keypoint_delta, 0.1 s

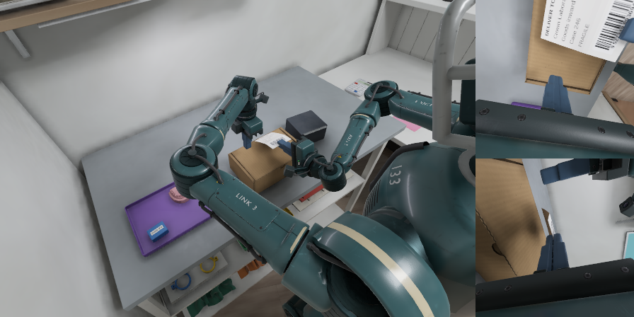R 103 570 569, -52 20 83, -12 -98 17, 0. L -9 573 579, 0 100 -1, 54 -1 -84, 0. Base. Camera 717, -5 74 67, 100 7 0

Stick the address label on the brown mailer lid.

R488500490498499499498499499 L500500500 B500500500
